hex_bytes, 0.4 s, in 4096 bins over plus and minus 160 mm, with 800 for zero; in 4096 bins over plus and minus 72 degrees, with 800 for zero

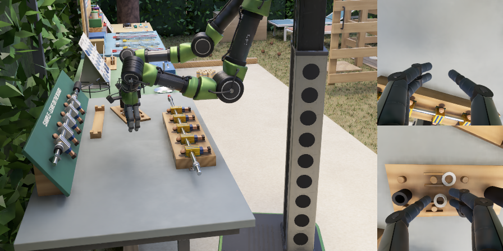R -278 664 2027, -12 99 -1, -51 -6 86, 34, tips 0 -26 145, 12 25 147, -12 25 147. L -228 589 1607, 0 100 -1, -39 1 92, 31, tips 0 25 145, 12 -24 147, -12 -23 147. Base. Camera 1514, -1 35 94, 100 3 0

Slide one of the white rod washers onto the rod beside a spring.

7FF7FF806800800800BA780080180C800800800800800800800800800800800800C14800800800800800800800800800800800800
